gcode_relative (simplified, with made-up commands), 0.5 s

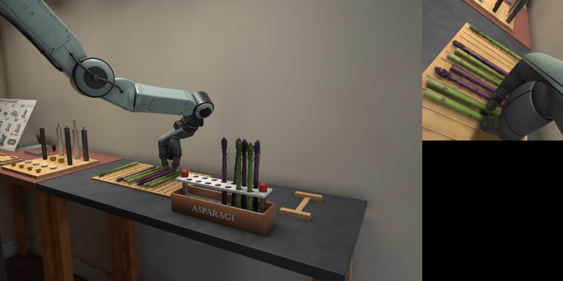R 430 -406 57, 1 3 -100, 66 75 2, 2, tips 20 40 149, 21 72 150, 8 52 90, -13 48 80. Base. Camera -639 -500 354, 98 -5 -18, -5 -100 0

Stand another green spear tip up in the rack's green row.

G91 G1 X2.9 Y-0.9 Z-6.3 A0.4 B-0.2 C0.0 S2.9
